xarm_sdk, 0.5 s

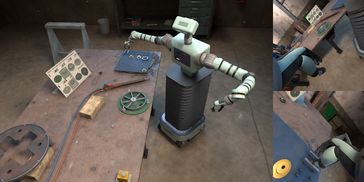R 129 -807 108, 1 0 -100, 62 -78 1, 19, tips 13 23 104, 18 55 106, 3 56 105. L 298 518 243, 0 0 -100, -64 77 0, 19, tips 13 -24 104, 18 -56 106, 3 -55 105. Base. Camera 1301 1000 1361, -42 -61 -67, -79 62 -7
right.set_servo_cartesian([128.8, -806.9, 107.6, 179.6, -0.7, 38.4])
right.set_gripper_position(204)
right.move_thumb(12.8, 23.5, 104.1)
right.move_index(17.6, 55.1, 105.5)
right.move_middle(2.9, 55.8, 105.5)
left.set_servo_cartesian([298.2, 517.8, 243.1, 179.8, 0.1, -140.0])
left.set_gripper_position(196)
left.move_thumb(12.8, -24.2, 104.1)
left.move_index(17.9, -55.7, 105.8)
left.move_middle(3.2, -55.1, 104.8)
base.move(0.0, 0.0, 0.0)

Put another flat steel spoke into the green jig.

right.set_servo_cartesian([105.1, -829.3, 102.8, 180.0, -0.3, 38.7])
right.move_thumb(12.9, 23.9, 104.1)
right.move_index(17.6, 54.9, 104.7)
right.move_middle(3.0, 55.1, 105.5)
left.set_servo_cartesian([298.3, 517.8, 243.1, 179.8, 0.0, -140.0])
left.set_gripper_position(201)
left.move_thumb(12.9, -23.6, 104.2)
left.move_index(17.9, -55.8, 105.7)
left.move_middle(3.7, -55.3, 104.8)
